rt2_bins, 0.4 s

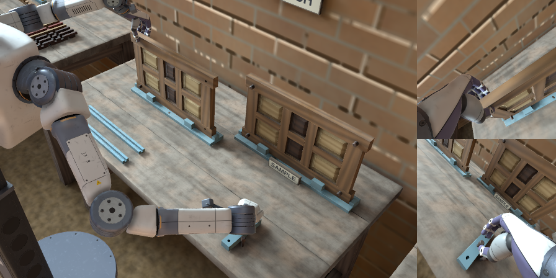R 259 -667 68, 5 15 -99, 99 15 7, 23, tips 15 28 124, 24 66 125, 6 66 125, -10 40 66, -21 39 60. L 702 54 284, -3 -1 -100, -97 24 3, 21, tips 15 -27 125, 21 -63 126, 5 -63 126, -13 -63 121, -28 -62 109. Base. Camera -447 -1008 1098, 63 41 -66, 55 -84 1

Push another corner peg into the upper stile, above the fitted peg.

0 126 129 115 128 128 126 194 128 128 128 128 128 128 128 128 128 128 128 128 128 128 128 128 128 128 128 128 128 239 128 128 128 128 128 128 128 128 128 128 128 128 128 128 128 128 128 128
